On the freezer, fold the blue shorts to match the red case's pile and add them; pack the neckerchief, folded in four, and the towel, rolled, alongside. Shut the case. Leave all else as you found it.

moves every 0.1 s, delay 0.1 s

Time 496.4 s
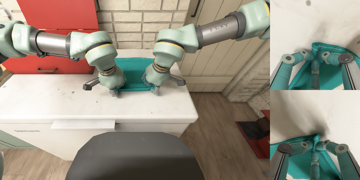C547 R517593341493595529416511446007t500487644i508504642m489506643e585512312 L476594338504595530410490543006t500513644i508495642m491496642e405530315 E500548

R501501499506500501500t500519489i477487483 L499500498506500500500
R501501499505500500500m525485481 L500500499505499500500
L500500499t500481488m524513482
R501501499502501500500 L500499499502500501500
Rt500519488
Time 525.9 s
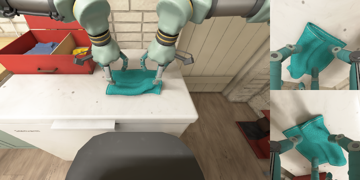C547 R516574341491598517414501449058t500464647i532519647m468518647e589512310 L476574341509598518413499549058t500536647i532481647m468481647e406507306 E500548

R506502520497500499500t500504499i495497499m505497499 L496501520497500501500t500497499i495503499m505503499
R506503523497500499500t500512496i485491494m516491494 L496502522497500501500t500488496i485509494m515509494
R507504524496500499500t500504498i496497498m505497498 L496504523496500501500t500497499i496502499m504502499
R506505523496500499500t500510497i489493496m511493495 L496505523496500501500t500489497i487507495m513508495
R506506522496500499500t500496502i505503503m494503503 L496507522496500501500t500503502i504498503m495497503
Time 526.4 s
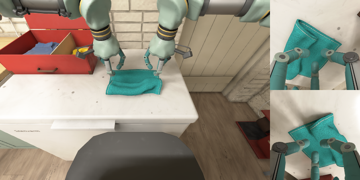C547 R519575350492599513414500449025t500478644i518510644m483510644e587513311 L475575349508599513413500549028t500523645i518489644m482489644e408509308 E500548

R505508521497500499500 L496508521497500501500
R505508520497500499500 L497509519497500501500
R504509518497500499500 L498509517497500501500i504498501
R503510516497500499500 L498510516497500501500
R502511514497500499500 L498511514497500501500
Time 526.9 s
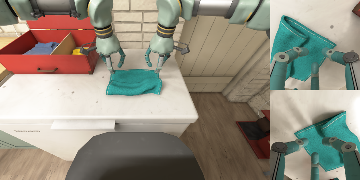C547 R521579359494600507414498449035t500475646i522513647m478513647e583516314 L473579358506600507413502549035t500526646i522487646m478487647e412513312 E500548

R502512512497500499500 L499512512496500501500
R501514510497500499500 L500513511497500501500
R501516509497500498500 L500515510497500502500
R500519508497500498500 L500519508497500502500
R500521506497500498500 L500521506497500502500
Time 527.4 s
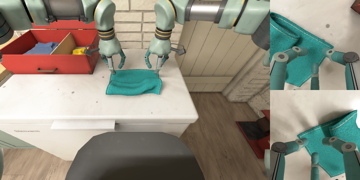C547 R521585364495600503414497449036t500474646i523513647m478513647e579520317 L473585363504600502413503549036t500526646i523487646m478487647e416517315 E500548

R499521503 L500521503
R500519500499500499500 L500519500
R500515498 L500515498
R500511497 L500512497
R500507498 L500507497
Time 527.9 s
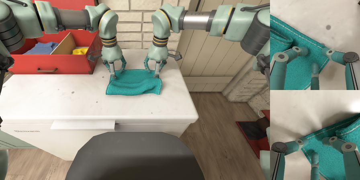C547 R521593365497600500414498450036t500474646i523513647m478513647e577525319 L473593364503600500413503549036t500526646i523487646m478487647e419522318 E500548

L500503498
hold
hold
Rm501500500 Lt500498501i498501501m502501500
R500501498t500505498i493496497m508496497 Lt500494498i492504497m509505496
Rt500511496i486492494m515492493 Lt500487495i484509493m517510492
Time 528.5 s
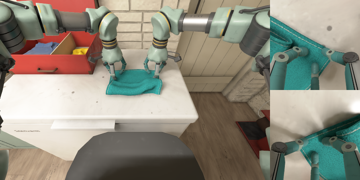C547 R521594365497600500414498449035t500475646i522513646m478513647e577526320 L473594364503600500413502549034t500525647i522487646m478487647e418523318 E500548

Rt500514494i482489491m519489490 Lt500484493i481511490m520512490
Rt500510496i487492494m513492493 Lt500492497i490506495m511506495
Rt500504500i495497499m505497499 Lt500499501i499501501m501501501
Rt500501500i498499500m502498500 Lt500501502i500500502m500500502
Rt500502500m503498500 L500499498t500502502i502499502m498499502
